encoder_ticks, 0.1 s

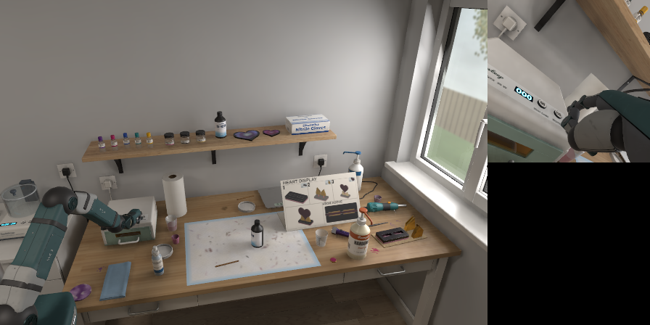R joints -70 47 96 -23 0, 285 665 131, 13 37 -92, 32 86 39, 0, tips 32 78 94, 29 110 122, 5 40 64. Torso joints 611. Base. Camera 597 -737 1121, 13 89 -45, 99 -15 -2
1251,2580,3143,1785,2049,0,32,78,94,29,110,122,5,40,64,611,0,0,2048

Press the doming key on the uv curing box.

1250,2597,3114,1789,2045,0,32,78,94,29,110,122,5,40,64,611,0,0,2048
